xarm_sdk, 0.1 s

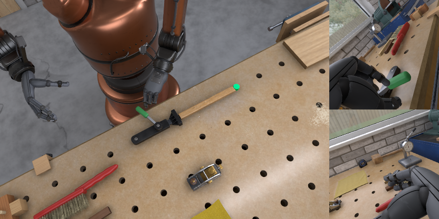R 428 -270 222, 58 71 -39, 77 -64 -1, 81, tips 13 -10 103, 18 89 104, 3 90 105, -11 90 102. L 468 -47 53, 17 -38 -91, -65 65 -40, 13, tips 12 -22 105, 12 -57 105, 6 -36 62, -8 -34 55. Camera 868 -122 826, -41 13 -90, 47 88 -9
right.set_servo_cartesian([428.1, -269.7, 222.3, -178.3, -66.9, 48.8])
right.set_gripper_position(850)
right.move_thumb(12.5, -10.3, 103.3)
right.move_index(17.8, 89.0, 104.3)
right.move_middle(3.3, 89.6, 105.3)
right.move_ring(-10.6, 89.9, 102.2)
left.set_servo_cartesian([467.5, -47.2, 52.9, -156.4, -7.7, -138.6])
left.set_gripper_position(132)
left.move_thumb(12.4, -21.6, 104.6)
left.move_index(12.4, -57.3, 105.4)
left.move_middle(5.7, -36.1, 62.0)
left.move_ring(-8.4, -33.5, 55.1)

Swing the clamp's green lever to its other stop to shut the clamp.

right.set_servo_cartesian([428.3, -269.7, 222.3, -178.3, -66.9, 48.8])
left.set_servo_cartesian([472.9, -64.5, 41.5, -156.4, -7.7, -137.1])
left.set_gripper_position(62)
left.move_thumb(12.4, -26.6, 104.6)
left.move_index(12.4, -52.3, 105.4)
left.move_middle(5.7, -36.2, 62.2)
left.move_ring(-8.4, -33.8, 54.8)
